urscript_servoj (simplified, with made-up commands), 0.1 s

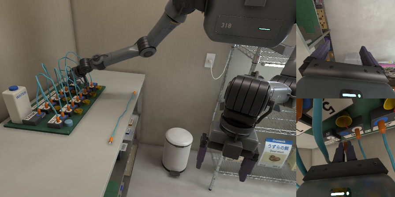R joints -27 32 56 59 -1 -39 57, 29 -916 93, -12 -73 -68, 99 -13 -4, 12. L joints 32 -14 -32 74 20 -110 15, 535 -31 226, 0 0 -100, 0 100 0, 94. Torso joints 616. Base. Camera 905 -124 590, -84 -25 -48, -32 95 6
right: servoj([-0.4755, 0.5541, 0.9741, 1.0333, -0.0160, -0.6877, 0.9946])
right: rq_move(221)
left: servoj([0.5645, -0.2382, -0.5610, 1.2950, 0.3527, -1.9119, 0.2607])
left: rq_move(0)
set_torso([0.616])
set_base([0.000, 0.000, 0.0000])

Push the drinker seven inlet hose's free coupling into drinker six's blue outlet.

right: servoj([-0.4436, 0.5774, 0.9571, 0.9530, -0.0068, -0.6447, 0.9907])
right: rq_move(255)
